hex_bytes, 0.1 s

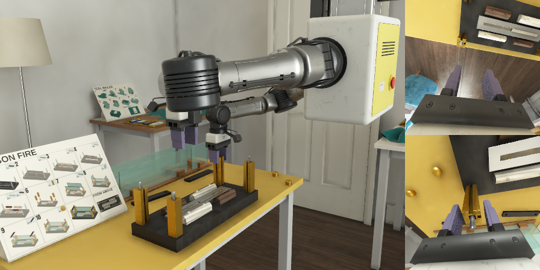R 51 426 1410, 0 100 -1, -61 -1 -79, 44. L -56 260 1028, 0 100 0, 60 0 80, 44. Base. Camera 1369, -1 23 97, 100 3 0

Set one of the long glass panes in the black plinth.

7F87FB733800800800888800800800800800800883800800800
